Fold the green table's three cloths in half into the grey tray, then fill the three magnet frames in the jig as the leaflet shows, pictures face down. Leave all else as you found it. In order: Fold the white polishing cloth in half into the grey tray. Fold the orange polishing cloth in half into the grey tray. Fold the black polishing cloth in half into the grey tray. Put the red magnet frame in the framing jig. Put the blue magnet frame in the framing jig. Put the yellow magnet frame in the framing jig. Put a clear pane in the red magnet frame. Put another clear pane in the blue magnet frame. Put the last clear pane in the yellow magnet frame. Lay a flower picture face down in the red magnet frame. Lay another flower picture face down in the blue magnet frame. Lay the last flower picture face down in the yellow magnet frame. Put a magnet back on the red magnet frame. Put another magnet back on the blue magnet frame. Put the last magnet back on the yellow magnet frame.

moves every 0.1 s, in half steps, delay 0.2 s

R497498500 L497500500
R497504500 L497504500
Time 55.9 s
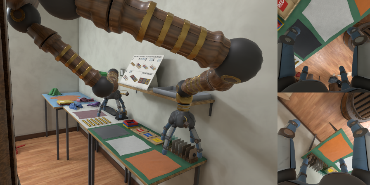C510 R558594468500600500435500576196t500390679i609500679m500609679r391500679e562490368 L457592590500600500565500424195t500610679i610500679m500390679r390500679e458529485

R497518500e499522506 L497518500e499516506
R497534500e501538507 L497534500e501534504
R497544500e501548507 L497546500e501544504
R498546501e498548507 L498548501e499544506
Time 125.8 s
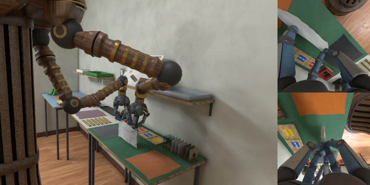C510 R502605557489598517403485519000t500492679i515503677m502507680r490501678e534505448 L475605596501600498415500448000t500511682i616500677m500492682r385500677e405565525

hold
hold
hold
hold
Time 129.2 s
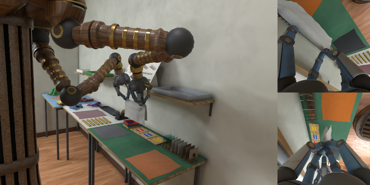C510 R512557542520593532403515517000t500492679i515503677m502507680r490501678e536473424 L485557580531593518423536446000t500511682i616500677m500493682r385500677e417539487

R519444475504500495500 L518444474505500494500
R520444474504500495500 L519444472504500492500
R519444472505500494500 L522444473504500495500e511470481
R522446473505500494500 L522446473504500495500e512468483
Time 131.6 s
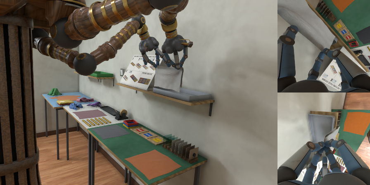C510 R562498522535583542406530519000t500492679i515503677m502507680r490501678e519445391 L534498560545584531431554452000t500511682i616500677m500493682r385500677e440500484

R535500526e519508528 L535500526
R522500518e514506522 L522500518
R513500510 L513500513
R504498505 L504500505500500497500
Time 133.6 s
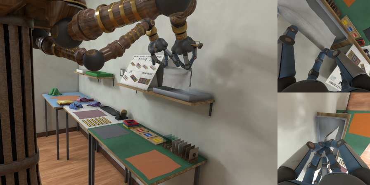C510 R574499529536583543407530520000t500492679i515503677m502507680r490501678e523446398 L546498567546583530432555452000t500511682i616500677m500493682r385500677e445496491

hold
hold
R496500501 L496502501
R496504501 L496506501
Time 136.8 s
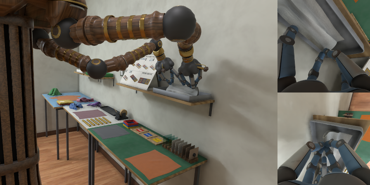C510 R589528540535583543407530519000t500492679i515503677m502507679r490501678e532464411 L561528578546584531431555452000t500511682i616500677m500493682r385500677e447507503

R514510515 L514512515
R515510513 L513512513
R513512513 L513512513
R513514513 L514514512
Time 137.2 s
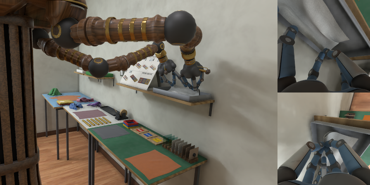C510 R593532542535583543407530519000t500492679i515503677m502507679r490501678e533466415 L565531580546584531431555452000t500511682i616500677m500493682r385500677e449506507

R513514513 L514514512
R513514510 L511514511
R513516510 L511516511
R510516510 L510518510
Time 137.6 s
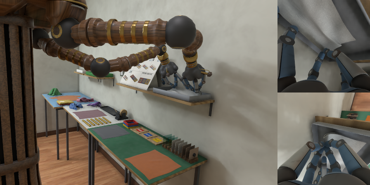C510 R597535545535583543407530519000t500492679i515503677m502507679r490501678e535469418 L569535583546584531432555452000t500511682i616500677m500493682r385500677e450506511

R507516509 L507516509
R506514505 L505512509
R504508505 L502508503
R500504503 L498504501
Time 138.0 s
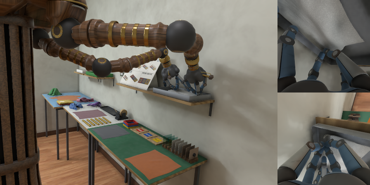C510 R600540547535583543407530519000t500492679i515503677m502507679r490501678e535472421 L572539585546584531432555452000t500511682i616500677m500493682r385500677e451506514

L498500501
hold
hold
L494498499
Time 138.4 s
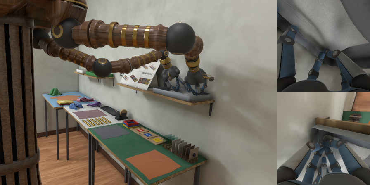C510 R600541548536583543407530520000t500492679i515503677m502507679r490501678e535473421 L573540586546583531432555452000t500511682i616500677m500493682r385500677e451506515

hold
hold
R500498503 L498498501
R501500504e502502509 L501500504
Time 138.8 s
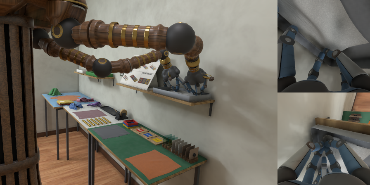C510 R600541548536583543407530520000t500492679i515503677m502507679r490501678e535473421 L573540586546583531432555452000t500511682i616500677m500493682r385500677e451506515

R502500506e504504515 L505502506
R505500506e504502515 L506502508
R505502506 L503500508
R504500505 L501498504
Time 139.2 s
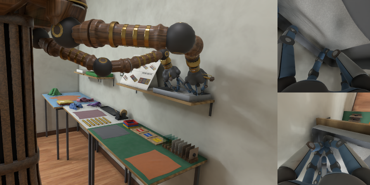C510 R601541549536583543407530520000t500492679i515503677m502507679r490501678e536472422 L574541587546584531432555452000t500511682i616500677m500493682r385500677e451506516

hold
hold
hold
R497496500t500521485i472497481m498469476r530499478 Lt500473481i503500498m500536473r497500499
R497494500t500507493i485497491m498487489r515499489 Lt500485489i515500492m500519485r486500493
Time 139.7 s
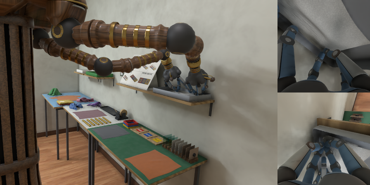C510 R602542549536583543407530520000t500492679i515503677m502507679r490501678e536472424 L575541587546583531432555452000t500511682i616500677m500493682r385500677e452505517

Rt500489501i500497499m498508499r496499498 L496496501t500503497i524500486m500498495r474500484
R494494499t500490500i506497502m498515501r489499501 L494494499t500507498i521500486m500488500r478500486
R494492499t500488500i507498502m499512500 L494492499i515500489m500490498r484500489
R494492499t500494500i506500502m500508501 L494492499i506500495r491500493
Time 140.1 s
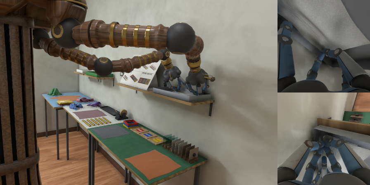C510 R602541549536583543407530520009t500485679i515500677m500513678r486500677e536472424 L575541587546583530432555452003t500513678i638500665m500490678r363500665e452505517

R494494499i502500501 L494494499t500501500m500498499
Rm500501500 L494496499i505500496m500500501
R497496500
hold
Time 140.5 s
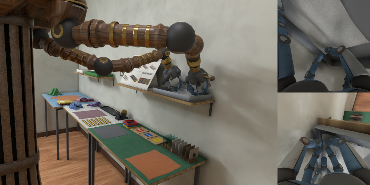C510 R602541549536583543407530520023t500479679i521500679m500521679r479500679e536472423 L574540587546583531432555452015t500517679i644500660m500483679r354500658e452505517

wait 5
R496488498t500495500i506500500m500506500r494500500 L496488498t500505500m500495500
R495476494t500489500i512500500m500512500r489500500 L495476494t500511500m500489500
R492462486t500484500i516500500m500516500r484500500 L493464488t500515500m500484500e510474497
R488452479t500483500i518500500m500518501r482500500 L491454482498500501500t500516500m500482500
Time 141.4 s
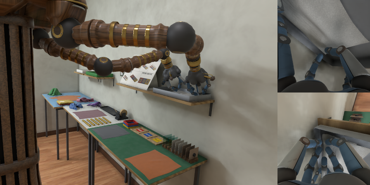C510 R602540549536583543407530520024t500478679i522500679m500522678r478500679e536471423 L574539587546583530432555452016t500518679i644500659m500482679r354500658e452505517

R487442470502500499500t500483500i519500500m500519501r481500500 L488442471
R485436461t500484500i518500500m500518500r482500500e487466464 L485438464m500493500
R476446453 L478446452
R465458446498500501500 L467458447498498501500
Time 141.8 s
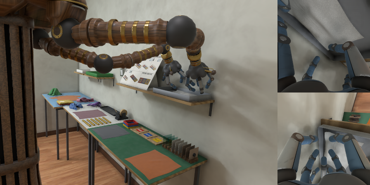C510 R601528543537582543407531520070t500455679i544500679m500544679r456500679e533464415 L573528582546584530431554452054t500537679i644500659m500463679r354500658e452499511

R453472446 L455472446
R445480449498500504500 L445482449498500501500e479508450
R442486451 L439488451498500504500
R439488454498500504500e476490456 L438490452
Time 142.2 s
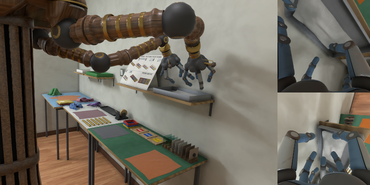C510 R593521531536583543407530520087t500447679i553500679m500553679r447500679e528460403 L566520570545584529431554451056t500538679i644500659m500462679r354500658e448500500

R436492456498498504500e474488457 L437494455498500504500
R434494457496498505500e473492455 L436496456496500505500
R434498457496500505500e473494458 L434498457496498505500
R434502457496500505500e472494461 L434502457498498507500
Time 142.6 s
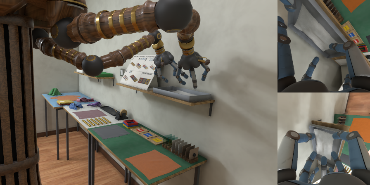C510 R580519521534584542406528519087t500447679i553500679m500554679r446500679e522457392 L552518560544585528430552451056t500538679i644500659m500462679r354500658e441505489

R437510458496500505500e472498461 L434510457496500508500
R438518459495500506500 L435518459496500508500
R439528464493498508500 L439530464495500509500
R443538466495498509500 L443540466495500509500
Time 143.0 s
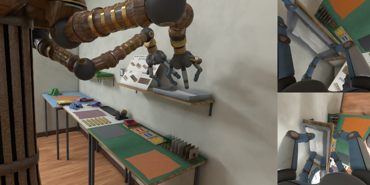C510 R566520511531586539405526519087t500447679i553500679m500554679r446500679e515455383 L538519550541588526429548449056t500538679i644500659m500462679r354500658e433510480

R450548471493500511500 L450548471493498511500e471524479
R455554474493500511500e491514489 L454556473493498511500e474522482
R460558481493500511500 L461562479493500511500e477524490
R464562483492500509500 L465566484493500511500e480526498
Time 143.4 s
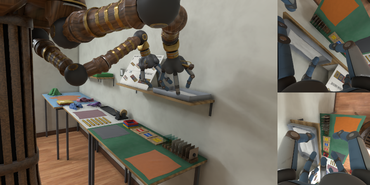C510 R554530504525590536404520518087t500447679i553500679m500554679r446500679e512459378 L527529542535591522426541447056t500538679i644500659m500462679r354500658e426516475

R469568486490500510500 L469568486491500512500e484524499
R474570490493500511500 L474570490491500512500e487524503
R479570493493500511500 L478572492493500511500e489522506
R481572495493500511500 L481572492495500509500
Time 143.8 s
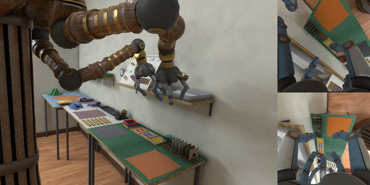C510 R548543500520593531403515517087t500447679i553500679m500554679r446500679e512462378 L520542539529594518423534445056t500538679i644500659m500462679r354500658e422521474

R483572498495500509500 L484574495495500509500
R486572501495500509500 L488572497493500508500
R487572503495500509500 L492574499493500508500e498516514
R489572506496500508500 L493574501493500508500e501514514
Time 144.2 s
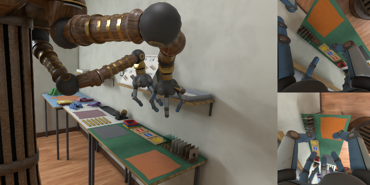C510 R544561499511596526402507516087t500447679i553500679m500554679r446500679e515473381 L516561537521597513421524444056t500538679i644500659m500462679r354500658e418529476

R492572506495500506500 L494574502493500508500e503516518
R496572508495500506500 L497574502495500506500e505516519
R497570510496500508500 L501574502495500506500e506514521
R499570511498498507500 L501574504495502506500e508514524
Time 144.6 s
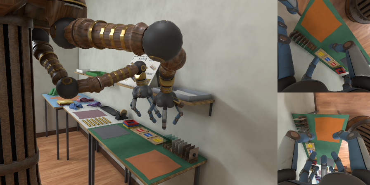C510 R542578500505597523401501516087t500447679i553500679m500554679r446500679e518483387 L516578537515599508420517443056t500538679i644500659m500462679r354500658e417532480

R500572513498500507500 L503574508495502506500e511514527
R501572514498500507500 L506574508495500504500e512512529
R502570516498500507500 L506572508495500504500e513510530
R501570514496500505500 L506572508495500504500e515510532
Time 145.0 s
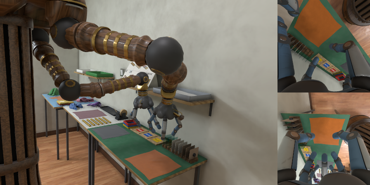C510 R542595502498598521401495516087t500447679i553500679m500554679r446500679e521493393 L517595537509599504419510443056t500538679i644500659m500462679r354500658e419536485

R501570514498500504500 L506574508496500505500e516510533
R501570514498500504500 L505574506496500505500e517510535
R503570513498500504500 L505572506497500502500e517508535
R501572512498500504500 L505572506497500502500
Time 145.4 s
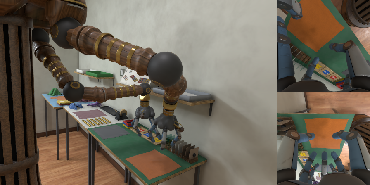C510 R543611506493598519402490515087t500447679i553500679m500554679r446500679e522502401 L519612539505600502419505442056t500538679i644500659m500462679r354500658e422538492

R502572509498500504500 L504572505497500502500
R500570510500500503500 L501572504496500501500
R501562507 L501564504497500500500
R498552504500500500500e497530525 L500552503
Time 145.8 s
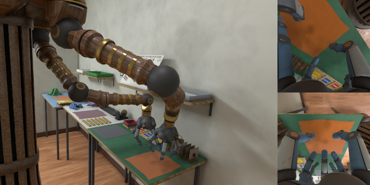C510 R544628508489598517402486515087t500447679i553500679m500554679r446500679e522513408 L520629540501600499418501442056t500538679i644500659m500462679r354500658e425540500

R498536501 L498536501
R498522501 L497524500500500500500
R497510500 L497510500
hold
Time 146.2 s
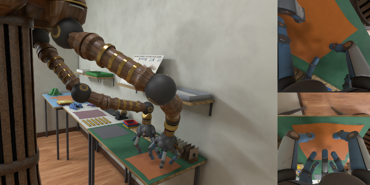C510 R544638509488598517402485515087t500447679i553500679m500554679r446500679e521517412 L521639541501600498418500442056t500538679i644500659m500462679r354500658e425542504

hold
hold
L497500500
R498504501 L497506500
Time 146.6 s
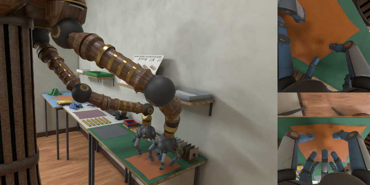C510 R544639509488598517402486515087t500447679i553500679m500554679r446500679e521518412 L521641541501600499419500442056t500538679i644500659m500462679r354500658e426542505

R497508502 L497510500
R494506502 L498512501
R496504501 L498512501
L497508500
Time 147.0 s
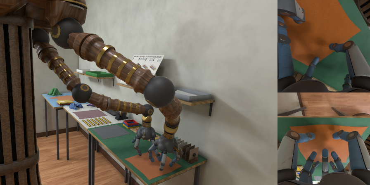C510 R544641509488598517402486515087t500447679i553500679m500554679r446500679e520519413 L521643541501600499418500442056t500538679i644500659m500462679r354500658e426542506

L496502501
hold
R497500502 L497500500
hold
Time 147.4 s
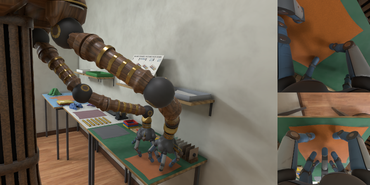C510 R544641509488598517402486515087t500447679i553500679m500554679r446500679e520519413 L521644541501600499418500442056t500538679i644500659m500462679r354500658e426543507

R497500500 L497502500
R497500500
R497502500
R498502501
